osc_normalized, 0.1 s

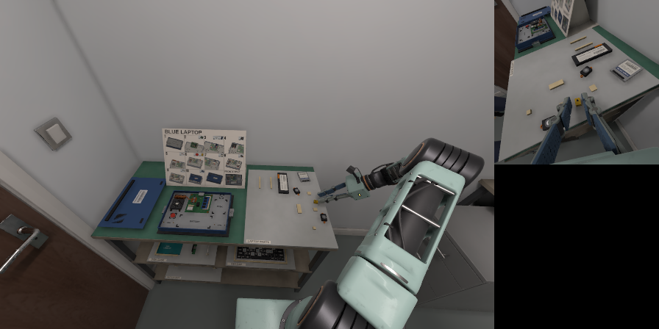R 531 -196 65, 15 69 -71, 98 -21 -1, 26. Base. Head 2 43. Camera 2 138 753, 73 3 -68, 3 -100 0

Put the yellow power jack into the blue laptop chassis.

[0.002, 0.019, -0.037, 0.000, 0.000, 0.000, 0.63, 0.000, 0.000, 0.000, 0.000, 0.000]
